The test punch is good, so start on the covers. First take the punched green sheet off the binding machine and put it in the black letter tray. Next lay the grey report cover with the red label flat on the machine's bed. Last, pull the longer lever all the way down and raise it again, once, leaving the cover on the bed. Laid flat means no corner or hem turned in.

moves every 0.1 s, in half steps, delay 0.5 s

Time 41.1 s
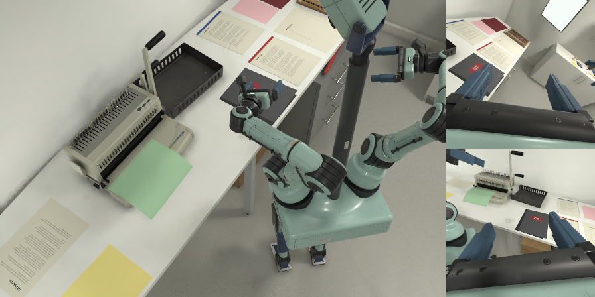C555 R622786527409531528522477595094e648757442 L530786509539530587590467471094e563768409

hold
L489506498500496500500
L469516496500492503496
L440530490499486506500
L412542483499480506497
L392552476498474507500
L380558473498470507497
L376562468497468510500
L374566465496468511497
L374568462494466509500
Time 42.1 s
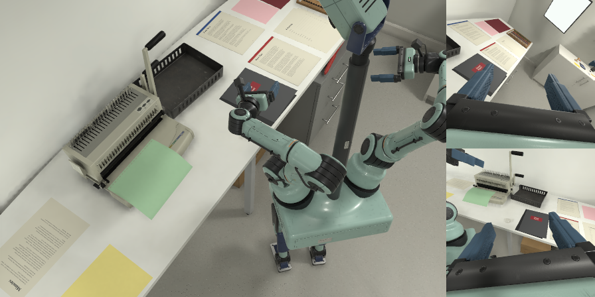C555 R622786527409531528522477595094e648757442 L527788509536531588591468474090e563767409

L376570461494464509497
L377574460493462510500
L377576460493462510496
L379580459492460509500
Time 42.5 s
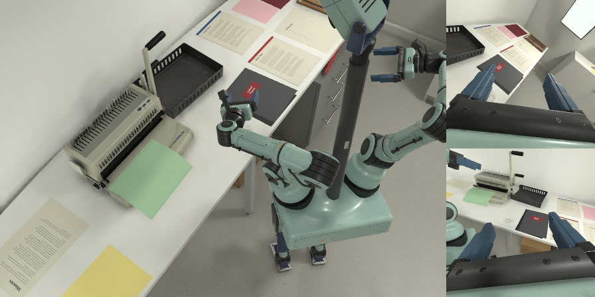C555 R622786527409531528522477595094e648757442 L509796505521532592595472488084e558764411

L380580460492460509496
L380584460490458510500
L381584462490458510496e426512485
L383586461489456508500e423524470
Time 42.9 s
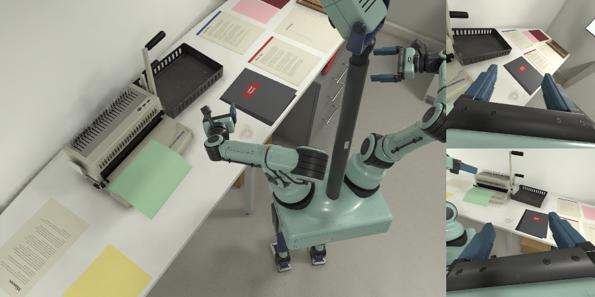C555 R622786527409531528522477595094e648757442 L489807499502535594597477506078e551762413

L384588462489454508496e418540454
L398584464488456507500e424554439
L417574470489462506500e434568429
L436564475491470502500e444562442
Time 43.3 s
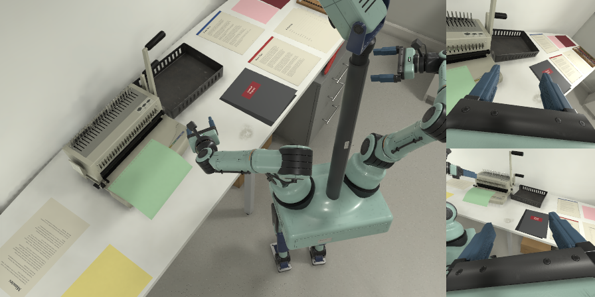C555 R622786527409531528522477595094e648757442 L470819493481538590594482528070e541761414

L447558480493474500495e448524491
L444566479492470499500e437470570
L434578472488462501497e419438636
L426582465485458504500
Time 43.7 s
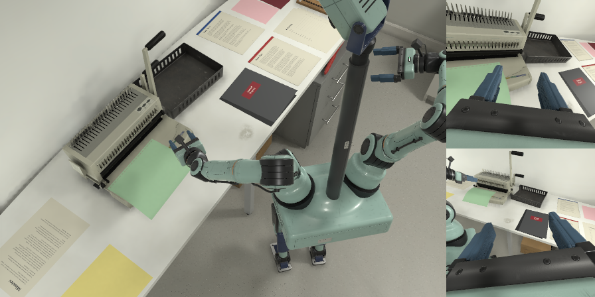C555 R622786527409531528522477595094e648757442 L451833488458541581586489550062e528766409

L424578459486458505500
L435562464486464505500
L450546470491472504500
L468526481
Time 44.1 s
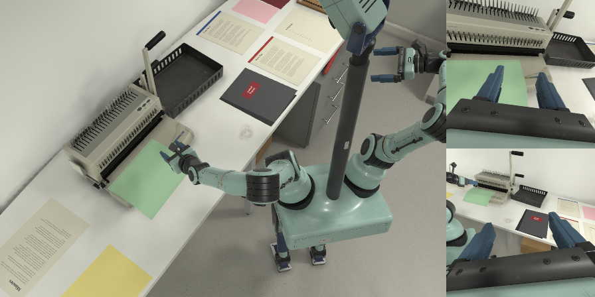C555 R622786527409531528522477595094e648757442 L442843484446543572577491563057e519771405

hold
hold
L497502500
hold
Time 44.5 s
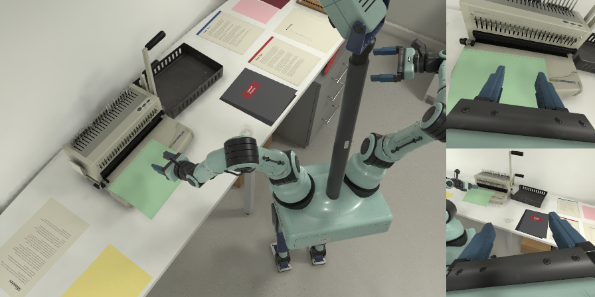C555 R622786527409531528522477595094e648757442 L431856479432547556562497578054e505764427

hold
hold
L490516507500498500500
L480534513
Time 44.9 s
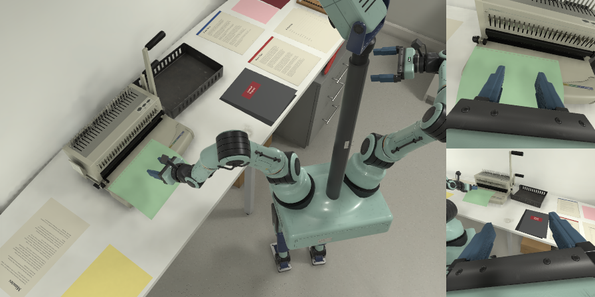C555 R622786527409531528522477595094e648757442 L426859477427548550556500583054e501765431

L466560521
L456578525
L461586524
L468584521
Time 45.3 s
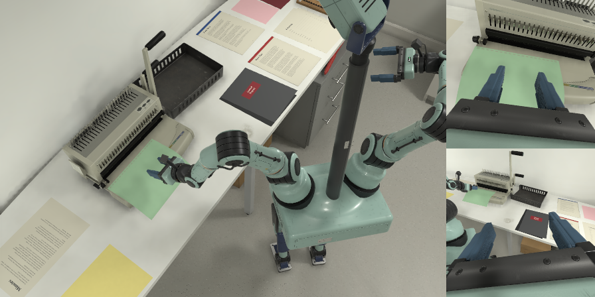C555 R622786527409531528522477595094e648757442 L426859477427548550556500583054e501765431

L479570516
L487554510
L492534506
hold
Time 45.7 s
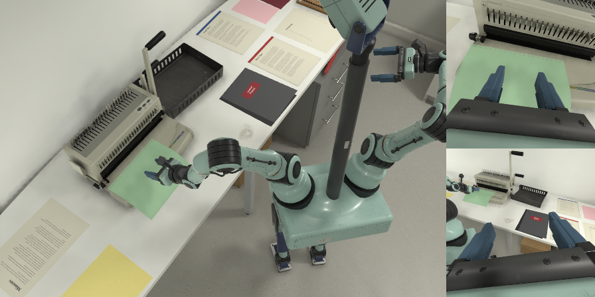C555 R622786527409531528522477595094e648757442 L422866480427547549556499583054e492773428

L500518500498498497490
L500518500496500495490
L500518500496500495490
L499518498496500495496
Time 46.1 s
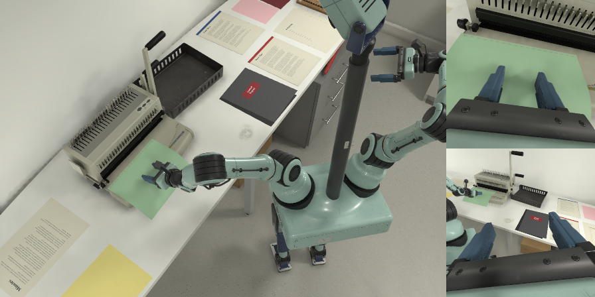C555 R622786527409531528522477595094e648757442 L417878483427547549556499583054e482785425

hold
hold
L498518497496498495490
hold
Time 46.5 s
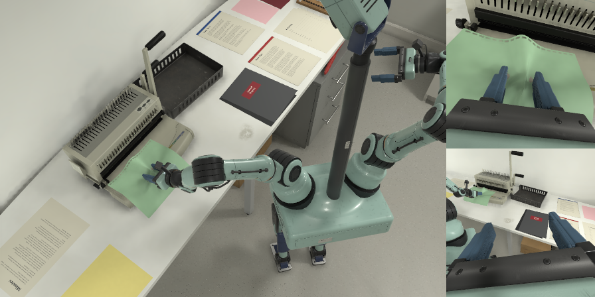C555 R623786527409531528522477595094e648757442 L417878483426546549555500583044e481786425

hold
hold
L498518497496498495490
hold
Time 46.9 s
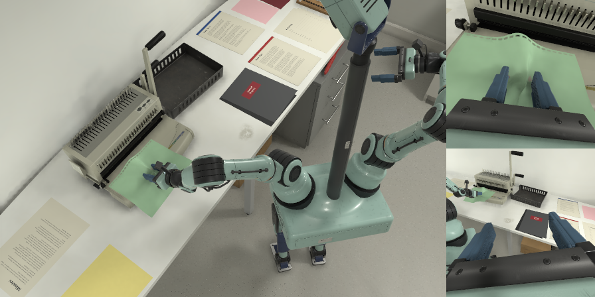C555 R623786527409531528522477595094e648757442 L417878483426546550556500583041e482786425

L498518497496500495495
hold
L498518497498500494490
hold
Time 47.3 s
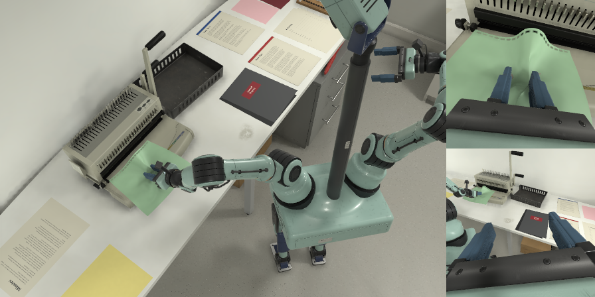C555 R623786527409531528522477595094e648757442 L417878484426546550556500583032e481786425

L498518494498498494497
hold
L499518496496498495494
L499518496496498495494
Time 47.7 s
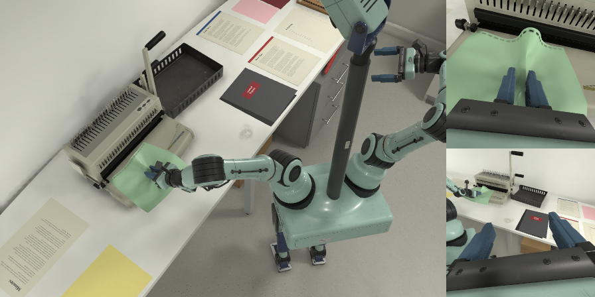C555 R623786527409531528522477595094e648757442 L417878484426546550556500583021e481786425

hold
hold
hold
L499518496496500495490
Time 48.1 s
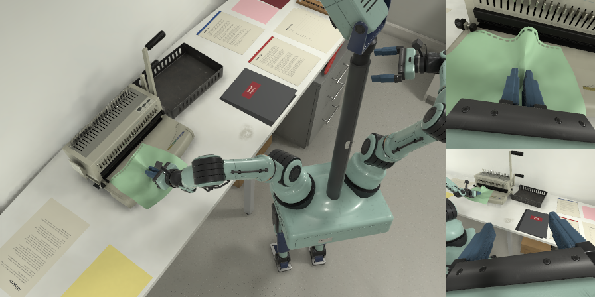C555 R623786527409531528522477595094e648757442 L417878484426546550556499583011e481786425

hold
hold
L498518497498498494500
hold
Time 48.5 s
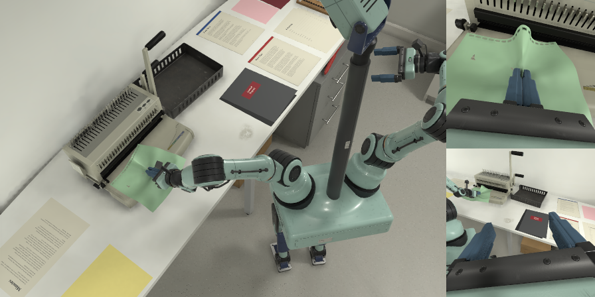C555 R623786527409531528522477595094e648757442 L417878484426546549555500583005e481786425

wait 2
L498496497
L499474496
L504442502496498495500
L513412510496496495500
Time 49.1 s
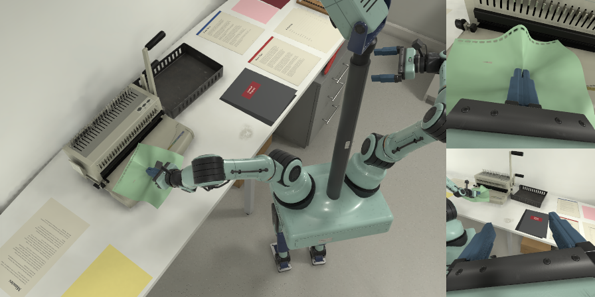C555 R623786527409531528522477595094e648757442 L417878484426546549555500583001e481786425

L526402518495492494500
L531406522494490492500e590390620
L528426521494490492500e584410635
L523448518494492492500e571436632
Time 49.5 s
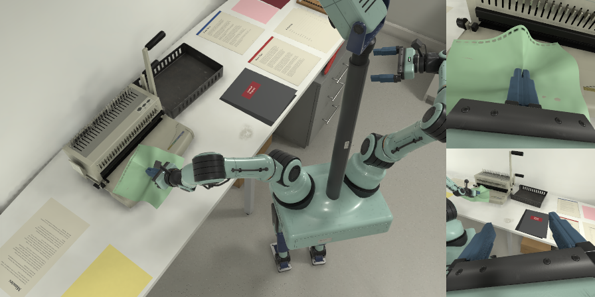C555 R622786527409531528522477595094e648757442 L417877483427548549555499584001e482784426

L516474511e545464594
L509490506
hold
hold
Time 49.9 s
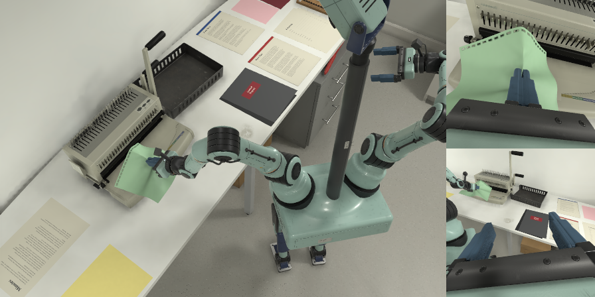C555 R622786527409531528522477595094e648757442 L421861486427551544552500586001e494768437

hold
hold
hold
hold
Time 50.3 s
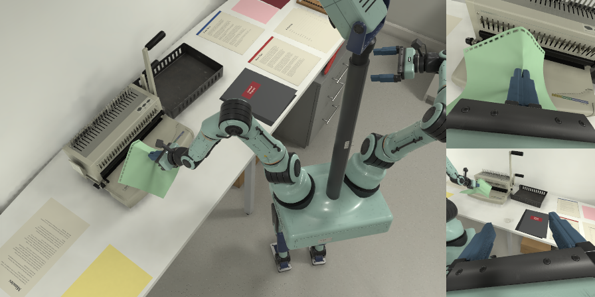C555 R622786527409531528522477595094e648757442 L423857487427555541549500587001e503760454

hold
L507490512499500498500e522494579
L516482525498502494500e545494634
L532472549494504489500e576494671
L544458572491504484500e603494650
L556446591491504484500
L563440600491504484500
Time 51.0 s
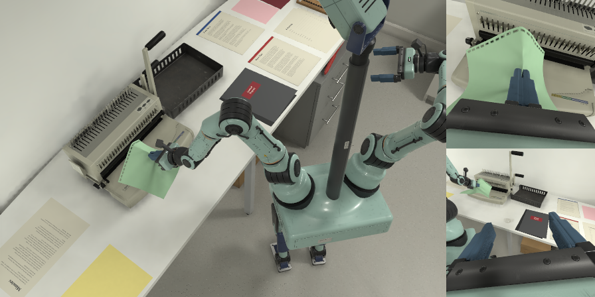C555 R622786527409531528522477595094e648757442 L423857487427554541549500587001e503760455

L568444607492506486500
L570450610493506488500
L573458613494508489500
L574464615495508494500e561484472
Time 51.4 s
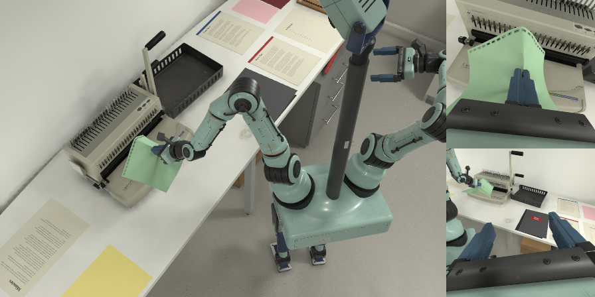C555 R622786527409531528522477595094e648757442 L427854493431559541551500586001e513759477

L576472618496508495500e547488472
L576478621499508498500e552500503
L577486622501508502500e566518538
L578492624502510503500e571526554
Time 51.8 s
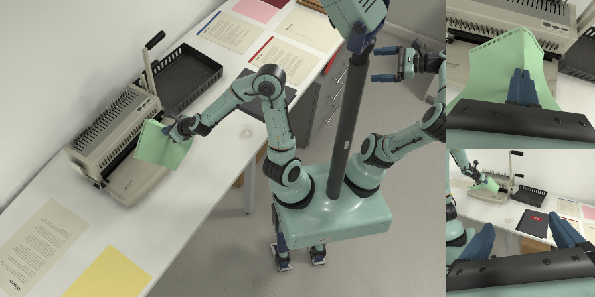C555 R622786527409531528522477595094e648757442 L436846508436566540553500585001e532757485

L580498623504510502500e566530555
L577500622504510502500
L571502624504510502500
L560504630504510505500e550544563
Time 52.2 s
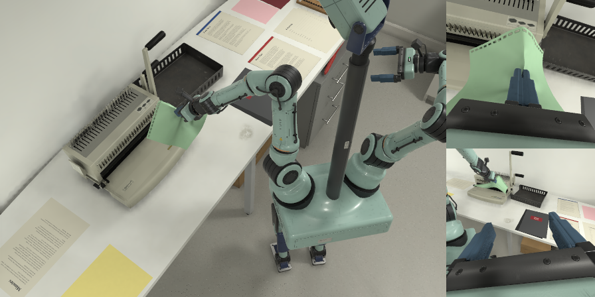C555 R622786527409531528522477595094e648757442 L450840528441570541557500582001e541755482

L545508636504512505500e533552570
L527512640505512506500
L502518639506512505500
L478522637506510505500
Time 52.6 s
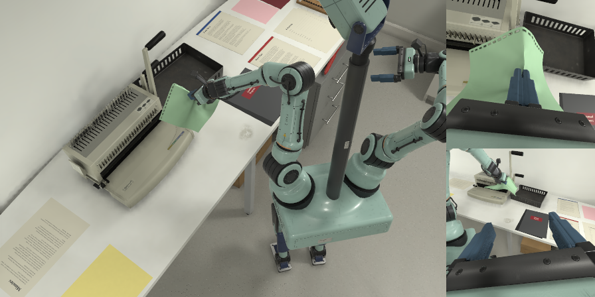C555 R622786527409531528522477595094e648757442 L461839545442568544561500579001e552759490

L452524629506510505500
L430526620506510505500
L412526609506508505500
L399526599508508507500
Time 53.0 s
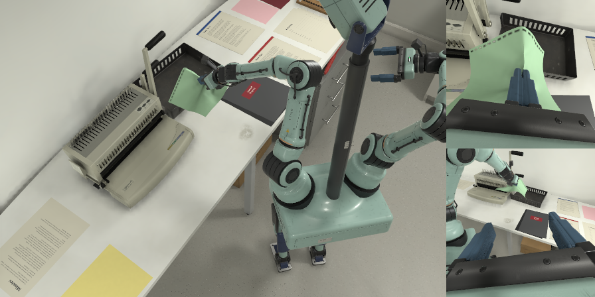C555 R622786527409531528522477595094e648757442 L471840568443566549566501575001e559767501

L396526588508506507500
L399524579506506505500
L415520564505506504500
L433514548505504504500
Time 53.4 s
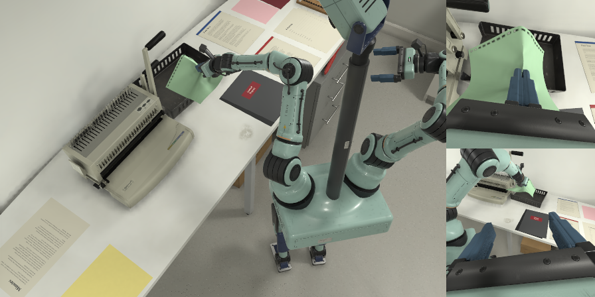C555 R622786527409531528522477595094e648757442 L466844589444563554570501572001e553779515

L457508530
L476502515
hold
hold
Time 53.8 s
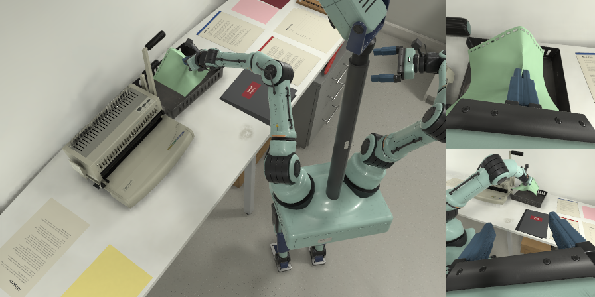C555 R622786527409531528522477595094e648757442 L450849604444560558572500569001e539792525

hold
hold
hold
hold
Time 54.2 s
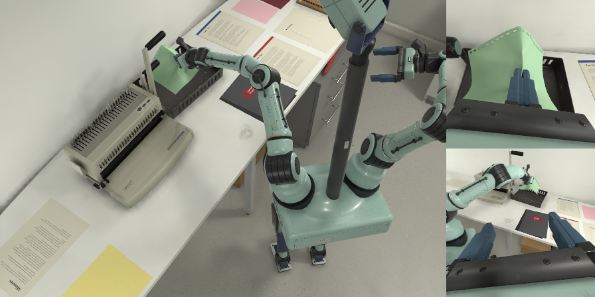C555 R622786527409531528522477595094e648757442 L442851610444558560573500568001e531800528

L498498501
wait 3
L500502500
L498518501e501512504
L497538502
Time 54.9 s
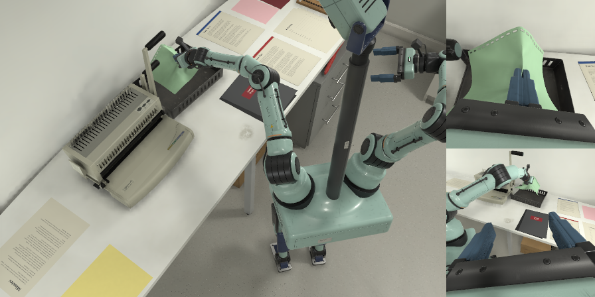C555 R622786527409531528522477595094e648757442 L441851611444557560573500568001e530801528

L495568504
L493588508
L495602506
L494606505e476552511
L495600504
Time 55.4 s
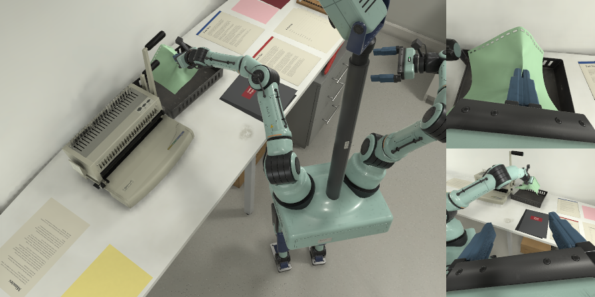C555 R622786527409531528522477595094e648757442 L441852611444557560573500568001e530801528

L497592502
L498572501
L500556500500500500519
L501534502
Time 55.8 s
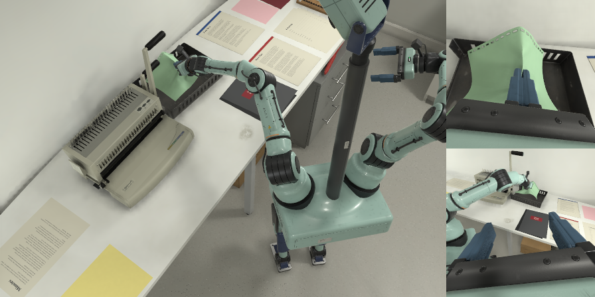C555 R622786527409531528522477595094e648757442 L440865612444557560573500568001e528807530

hold
L500506500
L500502500500500500522
hold
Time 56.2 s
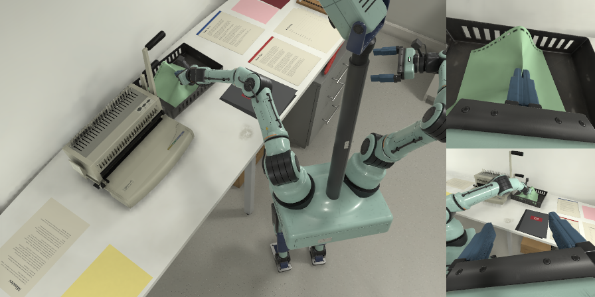C555 R622786527409531528522477595094e648757442 L440879612444557560573500568003e525815532

hold
hold
L507480492492502503500
L514460485485504506500
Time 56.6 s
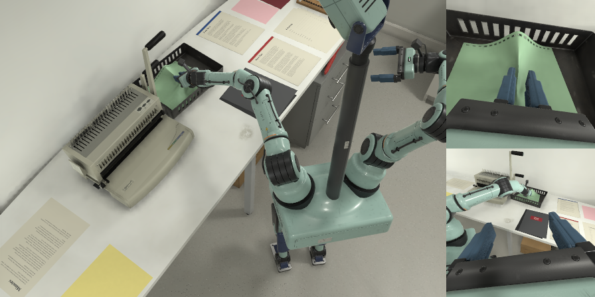C555 R622786527409531528522477595094e648757442 L440882612444557560573500568020e524818532

L525430474474508512500e544440495
L531410462465510516500e568442497
L538402454459516518500e579442496
R498502501500500500496 L541404452459518518500
R490516513499498498500 L545422454462526519500
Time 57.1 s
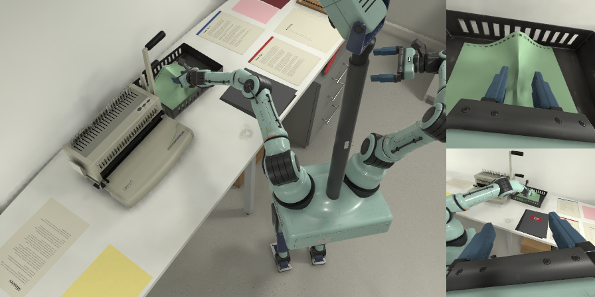C555 R622786527409531528522477595094e648757442 L440882612444558560573501568042e524817532

R478534527496496498492 L549444458466532518497
R463558548495492496500 L552468463472538519500
R451578562492490493493 L555486466476542518500
R442592573491488492500 L556500471479544518500
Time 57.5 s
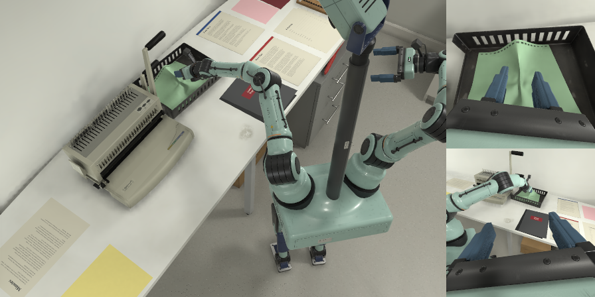C555 R622786527409531528522477595094e648757442 L445868606443563552577520561042e532808531

R438600577491488492492 L554510472480546517500
R439598576491490492500 L552512473482544516500
R443592570492490493500 L551508474484542515500
R443590570491490492492 L554502475486542518497
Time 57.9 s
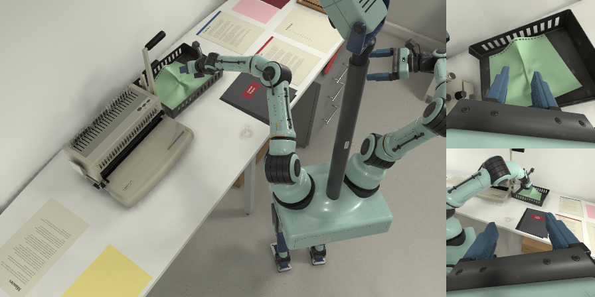C555 R619792532409532525519478596076e649756446 L453859600445566551583538542039e540796527

R444594575491490492500 L561502474487542520500
R440600580491490492493 L570504473487544522500
R437604582493490490500 L579508468487544522500
R437606582493488490492 L589514458486544525500
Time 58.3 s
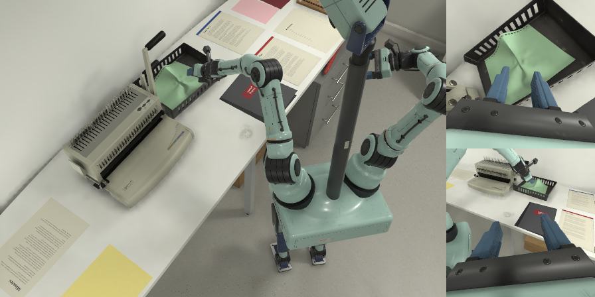C555 R609807544409538517512483598068e653754463 L461861595451567556586549517039e530780516

R437606582493488490500 L602518449486540528500
R437604582493488490493 L614522439486534531496
R435604584493490490500 L624524435486528531500e537476490
R437604582494490489492 L626528431486518531500e550482503
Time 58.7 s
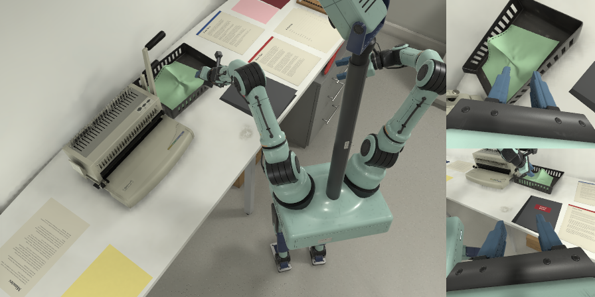C555 R600822556410542510505487599053e654756484 L470861590457566562581559493036e516772503

R435606584494490489500 L624528429487510530500e560490517
R437606585494490489492 L625532426487502530497
R437606585494490489500 L624530425489498528500
R440602583494490489494 L620530427489494528500
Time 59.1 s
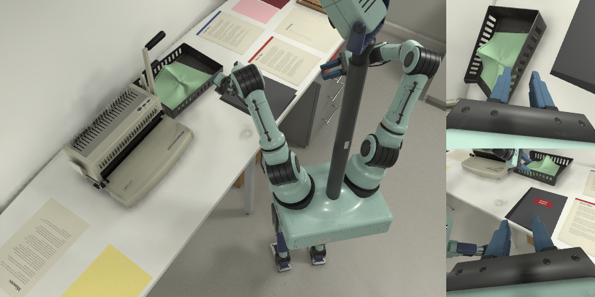C555 R590838569412547501497492600038e652764507 L486864582461564566567569473032e514768497

R442596576494492489500 L611528431489492526500
R451580564496492491500 L596524441488492521500
R463562550498494491500 L574518452490492517500
R476542535 L548512467
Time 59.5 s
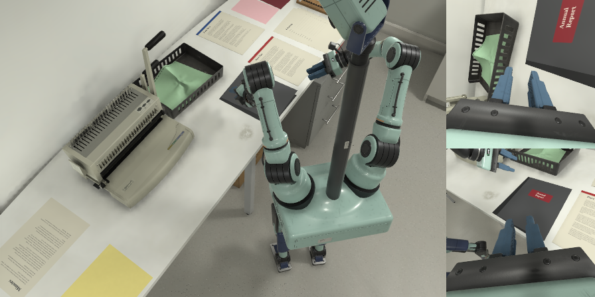C555 R580855582415552494490496599022e645777526 L506868571454562564553577464029e523766498

L526508481
R494510509500500500497
L503502498
hold
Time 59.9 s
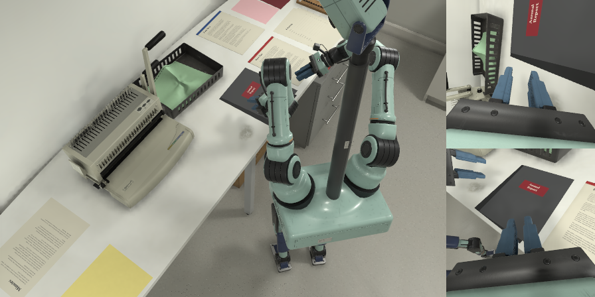C555 R572868593418555488485499599016e636793540 L522872561445559560545581462029e537768505

hold
hold
hold
hold
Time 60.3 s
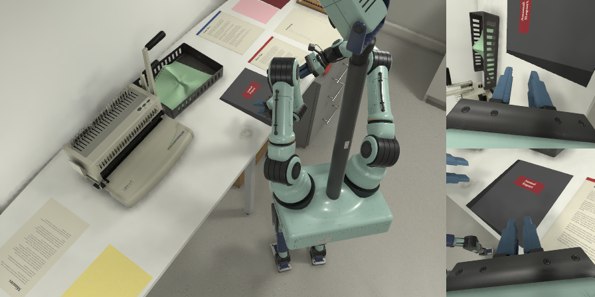C555 R569874597419557487484500599013e632800543 L528874557441557557542582460029e544769507

hold
L501502502
hold
hold
L500500500
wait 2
R486514508 L492512503
R472532519 L484526509
